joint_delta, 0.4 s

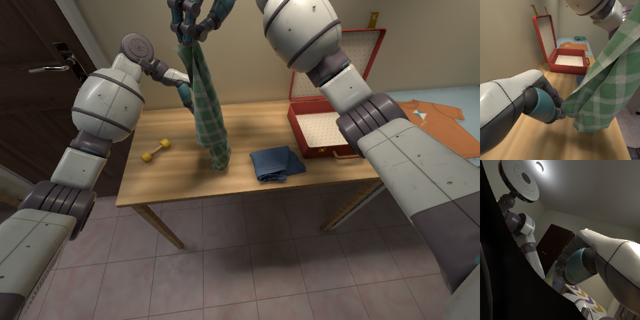R joints 92 18 -40 79 142 -97 -59, 632 44 429, -53 52 -67, -48 47 74, 0, tips 20 57 150, 28 69 154, 6 63 152. L joints 74 23 -29 82 84 -96 -17, 734 66 145, -47 -21 -86, -43 90 2, 0, tips 21 -50 154, 30 -64 155, 6 -56 152. Torso joints 435. Base. Head -6 54. Camera 210 -7 600, 59 -6 -81, -10 -99 0

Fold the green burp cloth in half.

Rt506524488i501479491m500495497 L480529528540479535568500t505463482i498527487m501507497 B500500500
